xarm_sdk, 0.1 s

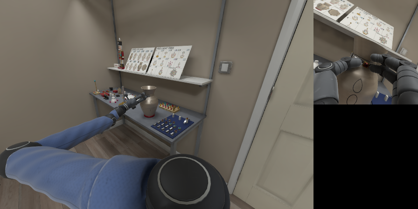R 488 -990 967, -41 -87 28, -78 50 38, 21, tips 0 -22 159, 15 20 160, -15 21 160. Base. Head -72 22. Camera 84 -94 1285, 28 -88 -38, -95 -31 0
arm.set_servo_cartesian([488.1, -990.4, 966.7, 53.4, -62.1, 7.7])
arm.set_gripper_position(115)
arm.move_thumb(0.0, -22.3, 159.0)
arm.move_index(15.2, 20.5, 159.8)
arm.move_middle(-15.2, 21.0, 160.3)
base.move(0.0, 0.0, 0.0)
head.move(-72.2, 22.3)

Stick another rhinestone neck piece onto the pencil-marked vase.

arm.set_servo_cartesian([487.6, -992.9, 969.7, 53.5, -62.4, 7.9])
arm.set_gripper_position(117)
arm.move_thumb(0.0, -22.6, 159.1)
arm.move_index(15.2, 20.2, 159.6)
arm.move_middle(-15.2, 21.2, 159.5)
head.move(-72.1, 22.4)
